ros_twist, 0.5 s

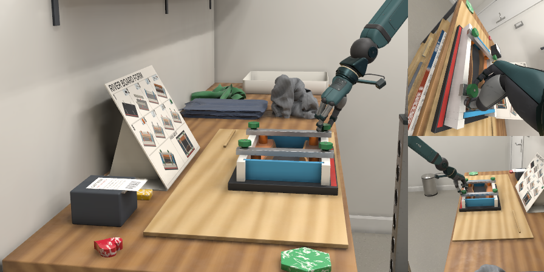R 353 -402 113, -16 -27 -95, 86 -51 0, 27, tips 15 18 124, 15 75 125, 7 44 74. Base. Camera 1992 -430 462, -96 -19 -23, -19 98 -1

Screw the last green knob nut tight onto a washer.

twist: {linear: {x: 0.000, y: 0.000, z: 0.000}, angular: {x: 0.00, y: 0.00, z: 0.00}}
gripper: {position: 0.017}
thumb: {thumb_x: 0.001, thumb_y: 0.014, thumb_z: 0.000}
index: {index_x: -0.001, index_y: -0.016, index_z: 0.000}
middle: {middle_x: 0.000, middle_y: 0.000, middle_z: 0.000}
cmd_vel: {linear: {x: 0.000, y: 0.000}, angular: {z: 0.000}}
